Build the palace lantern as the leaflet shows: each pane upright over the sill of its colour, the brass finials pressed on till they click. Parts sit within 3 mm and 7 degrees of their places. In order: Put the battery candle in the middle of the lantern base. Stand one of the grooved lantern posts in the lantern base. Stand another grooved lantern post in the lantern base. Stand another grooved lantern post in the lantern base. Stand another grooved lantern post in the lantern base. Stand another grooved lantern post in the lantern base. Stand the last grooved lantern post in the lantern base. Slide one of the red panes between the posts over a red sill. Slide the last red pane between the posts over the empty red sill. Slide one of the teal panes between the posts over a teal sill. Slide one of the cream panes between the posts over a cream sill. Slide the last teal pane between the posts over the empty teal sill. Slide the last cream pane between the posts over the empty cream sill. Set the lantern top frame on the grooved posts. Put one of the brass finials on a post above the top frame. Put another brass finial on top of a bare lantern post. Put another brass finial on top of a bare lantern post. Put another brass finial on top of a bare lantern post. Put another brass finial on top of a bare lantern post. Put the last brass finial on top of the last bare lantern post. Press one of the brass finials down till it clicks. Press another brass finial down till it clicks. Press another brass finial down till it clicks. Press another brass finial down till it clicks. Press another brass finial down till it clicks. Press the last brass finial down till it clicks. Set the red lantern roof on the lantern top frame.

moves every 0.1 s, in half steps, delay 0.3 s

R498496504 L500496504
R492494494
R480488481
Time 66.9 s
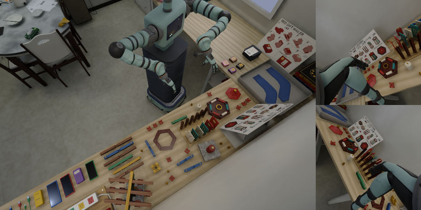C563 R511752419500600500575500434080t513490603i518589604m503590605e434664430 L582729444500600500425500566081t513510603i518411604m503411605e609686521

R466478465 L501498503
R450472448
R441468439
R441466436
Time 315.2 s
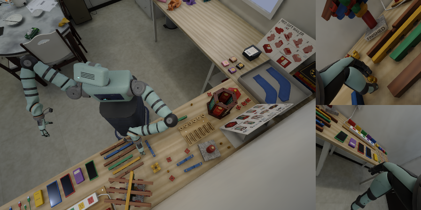C563 R288773348500600500501500400080t513490603i518589604m503590605e292683428 L455811315500600500450500587028t513481604i518440605m503441605e511741350

Lm500505500
Lt500496500i500504500m500505500
Lt500496500i500504500m500505500
Lm500505500
Lt500496500i500504500m500505500
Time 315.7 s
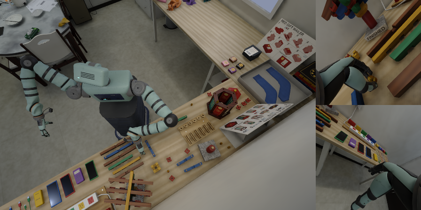C563 R288773348500600500501500400080t513490603i518589604m503590605e292683428 L455811315500600500450500587020t513477604i518444605m503445605e511741350

Lt500496500i500504500m500505500
Lt500498500i500504500
Lt500501500i500504500m501500499
Lt500497499i500501500m501502499
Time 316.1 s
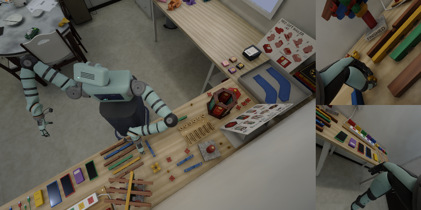C563 R288773348500600500501500400080t513490603i518589604m503590605e292683428 L455811315500600500450500587011t513473604i518448605m503451606e511741350

Lt500492498i500501499m500503499
Lm500503499
Lt500494498i500502499
Lt500495499m500503499
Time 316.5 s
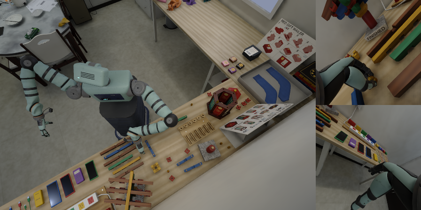C563 R288773348500600500501500400080t513490603i518589604m503590605e292683428 L455811315500600500450500587010t513473605i518450605m504452605e511741350

hold
hold
L508474502500494500500
L517450502500486500500t500496499
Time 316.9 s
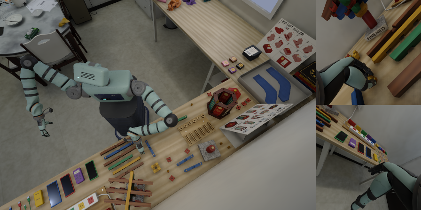C563 R288773348500600500501500400080t513490603i518589604m503590605e292683428 L455811315500600500450500587008t513472604i518450605m503452606e511741350

L538436501500476500500t500497499
L562428502500468500500t500496499
L576428505498464499500
L582432506499464497500t500495498
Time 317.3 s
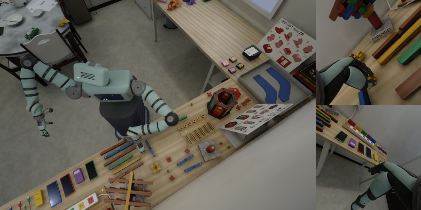C563 R288773348500600500501500400080t513490603i518589604m503590605e292683428 L458805315500600500444500583008t513472605i518450605m503452606e512737351

L588442507501464498500
L592450509501464498500
L595454512501464498500
L596456515501464498500
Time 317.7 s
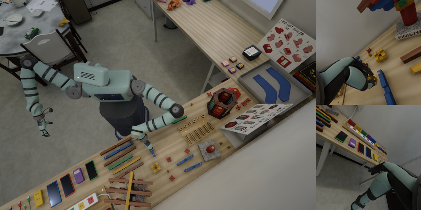C563 R288773348500600500501500400080t513490603i518589604m503590605e292683428 L474790316500600500424501565008t513472604i518450605m503452606e520725360

L595458517499464497500
L595458521499464497500
L595460526501466498500
L595464530501466498500
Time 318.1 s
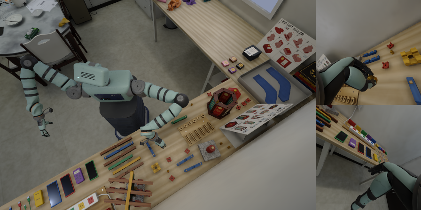C563 R288773348500600500501500400080t513490603i518589604m503590605e292683428 L496780318501600500409501541008t513472604i518450605m503452606e527717374

L593466534501464498500
L592466536501464498500
L592468540499464497500
L590472544499466497500
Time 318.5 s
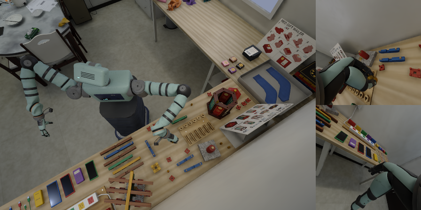C563 R288773348500600500501500400080t513490603i518589604m503590605e292683428 L517772324501600501401501515008t513472604i518450605m503452606e531712388

L590472548501466498500
L588474552501464498500
L585476553499464497500
L585476554499466497500
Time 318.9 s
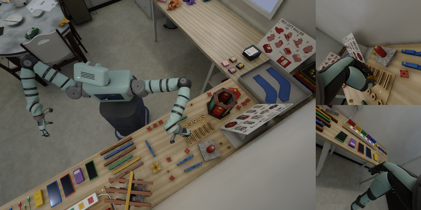C563 R288773348500600500501500400080t513490603i518589604m503590605e292683428 L537766333502600501401502488008t513472604i518450605m503452606e533710400

L585476557501466498500
L583478558501464498500e500502522
L583480558501464498500e501506516
L579480556501468498500t499496499m501504498
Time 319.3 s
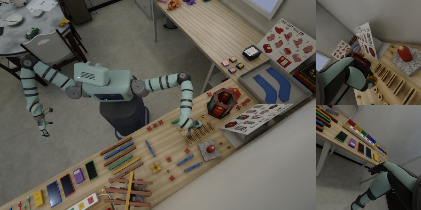C563 R288773348500600500501500400080t513490603i518589604m503590605e292683428 L557761345502600501408502461008t513472604i518450605m503452606e533708409

L563484548500474496500
L546488537500480496500
L524492519501488498500
hold
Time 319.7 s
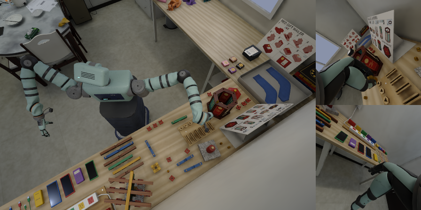C563 R288773348500600500501500400080t513490603i518589604m503590605e291683428 L575757357502600502421502439008t513472604i518450605m503452606e532708413

hold
hold
L499496502
hold
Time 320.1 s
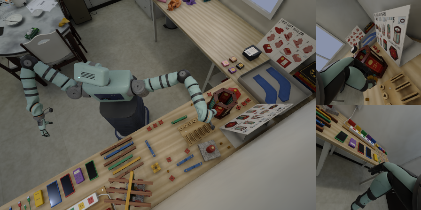C563 R288773348500600500501500400080t513490603i518589604m503590605e292683428 L580756361502600502426503433008t513472604i518450605m504453606e532708413

B498503500
B493512500
B485524500
B478535499
B473544499
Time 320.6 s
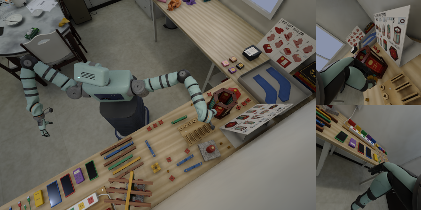C563 R288773348500600500501500400080t513490603i518589604m503590605e292683428 L580756361503600503426504433008t513472604i518450605m504453606e533708413

B471548499
B471548500
B473544500
B477537499
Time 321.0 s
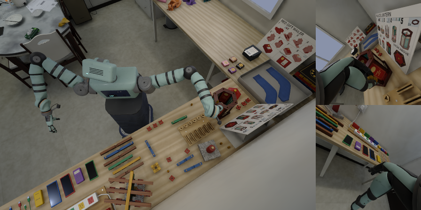C563 R302773358500600500501500400080t513490603i518589604m503590605e307683438 L594756370503600502426504433008t513472604i518450605m504453606e547708422

B483528499
B490516500
hold
hold
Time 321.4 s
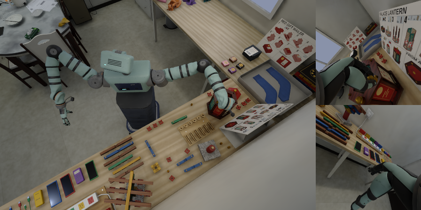C563 R323772371499600500501500400080t513490603i518589604m503590605e326683449 L615757382502600502425503434008t513472604i518450605m504453606e567708434

hold
hold
hold
hold
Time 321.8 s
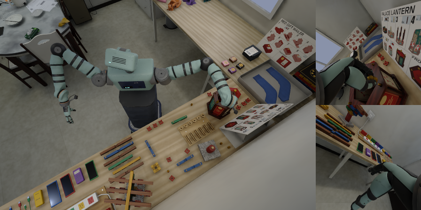C563 R326773373500600500501500400080t513490603i518589604m503590605e329683452 L618756384503600502425504433008t513472604i518450605m504453606e571708437

hold
hold
hold
hold
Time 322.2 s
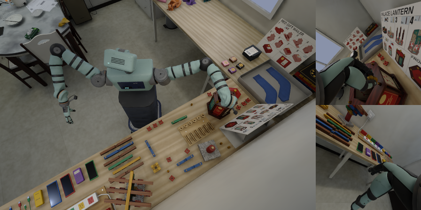C563 R326773373500600500501500400080t513490603i518589604m503590605e330683452 L618756384503600502425504433008t513472604i518450605m504453606e571708436

hold
hold
hold
hold
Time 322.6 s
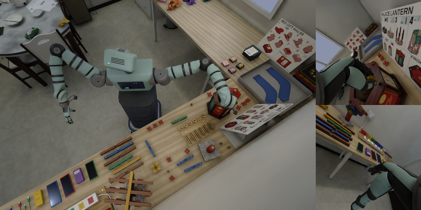C563 R326773373500600500501500400080t513490603i518589604m503590605e330683452 L618756384503600503425504434008t513472604i518450605m504453606e571708436

L496496503
hold
L498496504
hold
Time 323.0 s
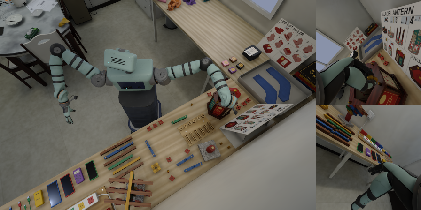C563 R326773373500600500501500400080t513490603i518589604m503590605e330683452 L618756384503600503425504434008t513472604i518450605m504453606e571708436

hold
L497506501504500502500t500494499i499504499
L496516500507500504500t501493499m500504498
L496518500507500504500
L497514501
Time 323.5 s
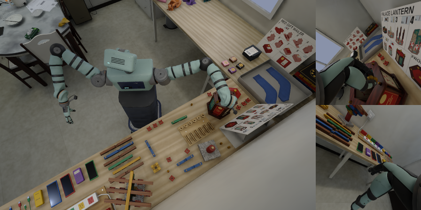C563 R326773373500600500501500400080t513490603i518589604m503590605e330683452 L617756384502600503425504434008t513472604i518450605m504453606e571708436

L499508502t500493498
L498500504
hold
Lt499496499i500503499
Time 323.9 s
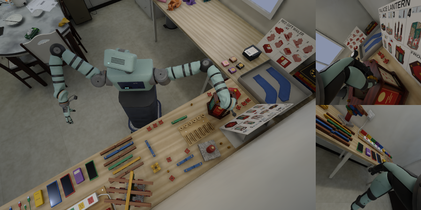C563 R326773373500600500501500400080t513490603i518589604m503590605e330683452 L617760384500600507425505434008t514472605i517450605m503453605e571709434

hold
Lm500503499
Lt499495498
L499496502
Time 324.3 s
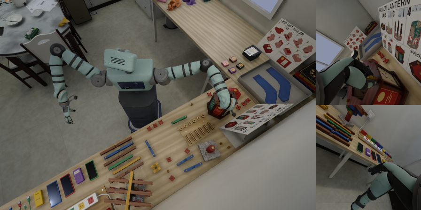C563 R326773373500600500501500400080t513490603i518589604m503590605e330683452 L617761384500600507425505434008t514472605i517450605m503453605e571709434

hold
hold
L499502502
L499508502t500496499i500502499m500502499
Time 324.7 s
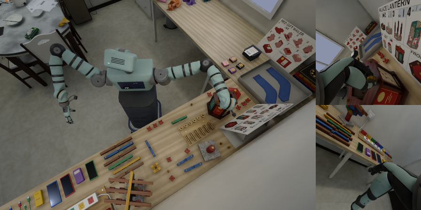C563 R326773373500600500501500400080t513490603i518589604m503590605e330683452 L617761384500600507425505434008t513472604i518450605m503453606e571709434

Lt500499500i500501500m500501500
Lt500501500i500499500m500499500
Lt500501500i500499500m500498500
Lt500502500i500498500m500498500
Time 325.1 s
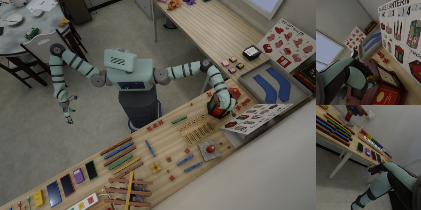C563 R326773373500600500501500400080t513490603i518589604m503590605e330683452 L617762384500600507425505434008t513472604i518450605m503453606e571709434

Lt500503500i500497500m500497500
Lt500505500i500495500m500494500
Lm500493499
Lt500502500
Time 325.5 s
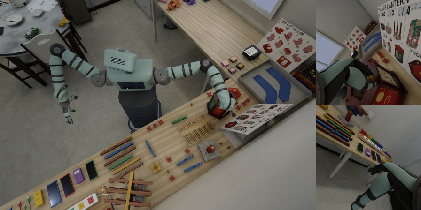C563 R326773373500600500501500400080t513490603i518589604m503590605e330683452 L617762384500600507425505434011t513474604i518449605m503451606e571709434

hold
hold
hold
L497472501500502500500t500503500i500497500m501497500
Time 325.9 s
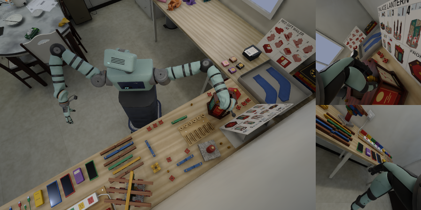C563 R326773373500600500501500400080t513490603i518589604m503590605e330683452 L617762384500600507425505434022t513478604i518444605m503444605e571709434

L491448495499506502500
L474448480499516502500
L456460462500530500500
L441476445499536502500
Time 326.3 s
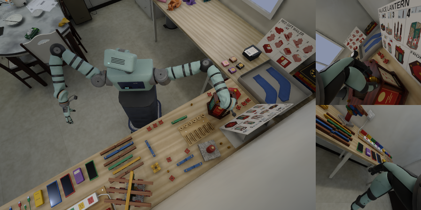C563 R326773373500600500501500400080t513490603i518589604m503590605e330683452 L617758384500600507424505435025t513479604i518442605m503442605e571709434

L430490435497536501500
L425498432497536501500
L425500432498538504500
L424502430498538504500
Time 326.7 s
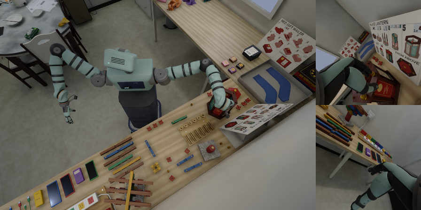C563 R326773373500600500501500400080t513490603i518589604m503590605e330683452 L606752374501600506412504453028t513481604i518441605m504440605e571708434

L420504428497536501500
L420506428496534503500
L422506429496534503500
L422506429499532502500
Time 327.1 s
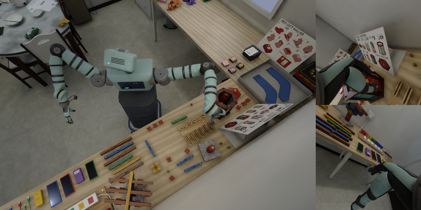C563 R326773373500600500501500400080t513490603i518589604m503590605e330683452 L589753357502600505402502481028t513481604i518441605m504440605e571709427

L422506429499530502500e486502435
L422510429496528503500
L422510429496526503500
L424512430497524501500
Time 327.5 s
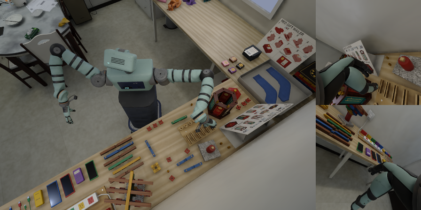C563 R326773373500600500501500400080t513490603i518589604m503590605e330683452 L571755341501600504400501506028t513481604i518441605m504440605e570710414

L424514430497522501500
L422516429499520502500
L424518430497518501500
L424518430497518501500
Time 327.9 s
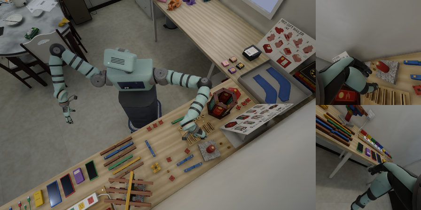C563 R326773373500600500501500400080t513490603i518589604m503590605e330683452 L554758324501600502403501525028t513481604i518441605m504440605e565712399

L425518431497516501500
L424520430497512501500
L425522431497510501500
L425522431497510501500
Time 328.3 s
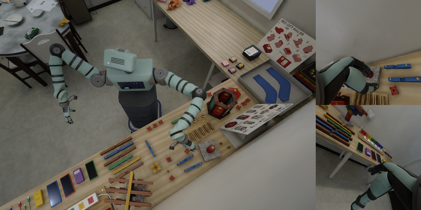C563 R326773373500600500501500400080t513490603i518589604m503590605e330683452 L534763305501600501408500540028t513481604i518441605m504440605e552717378

L425524431497508501500
L427526431497506501500
L432530436497504501500
L451548455
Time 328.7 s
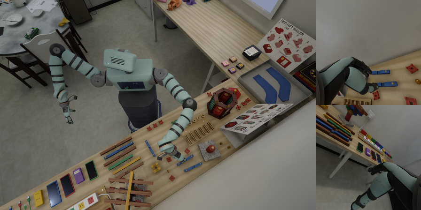C563 R326773373500600500501500400080t513490603i518589604m503590605e330683452 L519768291500600501411500546028t513481604i518441605m504440605e540721367

L472568475498502499500
L492588489
L503598499497502501500
L505584503
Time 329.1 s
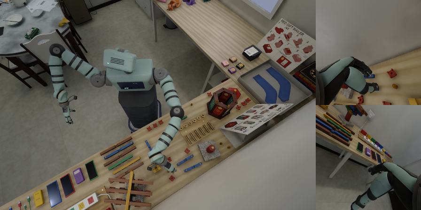C563 R325773373500600500501500400080t513490603i518589604m503590605e330683452 L505777279500600501413500549028t513481604i518441605m504440605e521729358

L505560503
L503530504
L500508504
hold
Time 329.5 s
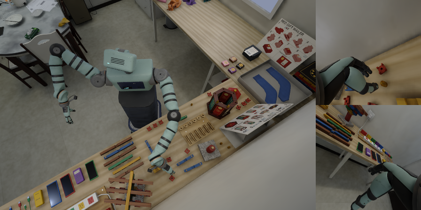C563 R326773373500600500501500400080t513490603i518589604m503590605e330683452 L505798278500600500413500550028t513481604i518441605m504440605e516741357

L503496504
hold
hold
hold
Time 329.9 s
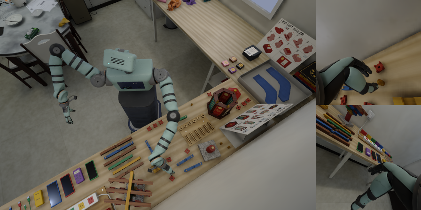C563 R325773373500600500501500400080t513490603i518589604m503590605e330683452 L505800278500600500413500550028t513481604i518441605m504440605e516742357

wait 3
L504496502
hold
L503496504
hold
hold
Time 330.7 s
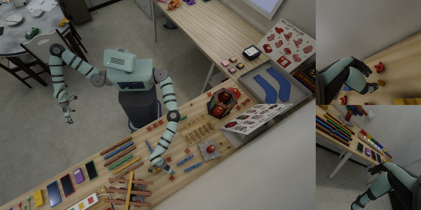C563 R326773373500600500501500400080t513490603i518589604m503590605e330683452 L505800278500600500413500550028t513481604i518441605m504440605e516742357

L501512503
L501528503
L503538504
L501542503
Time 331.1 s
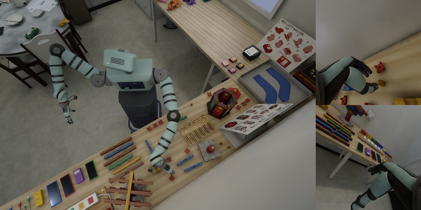C563 R326773373500600500501500400080t513490603i518589604m503590605e330683452 L505800278500600500413500550028t513481604i518441605m504440605e516742357

L501532503
L501522503
L503510504
L503500504
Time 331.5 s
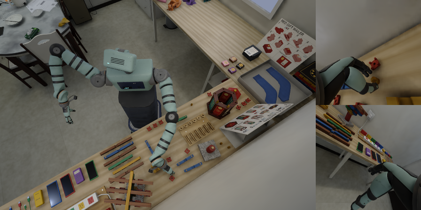C563 R326773373500600500501500400080t513490603i518589604m503590605e330683452 L505809278500600500413500550028t513481604i518441605m504440605e513746357

hold
Lt500497500i500502500m500502500
Lt500494500i500504500m500504500
Li500504500m500504500
Lt500495500i500504500m500504500
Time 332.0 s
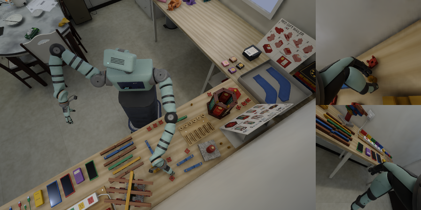C563 R326773373500600500501500400080t513490603i518589604m503590605e330683452 L505811278500600500413500550028t513481604i518441605m504440605e512748358

Lt500496500i500504500m500504500
Lt499496500i500504500m500504500
Lt499496500i500504500m500504500
Lt500496500i500504500m500504500
